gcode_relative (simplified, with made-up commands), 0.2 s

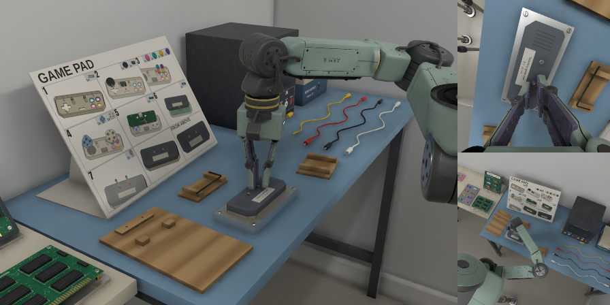R 588 -30 53, 0 0 -100, 94 35 0, 11. Base. Camera 152 703 487, 52 -75 -41, -82 -57 0

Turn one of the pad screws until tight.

G91 G1 X0.9 Y1.0 Z-1.7 A-0.1 B0.0 C12.3 S0.0
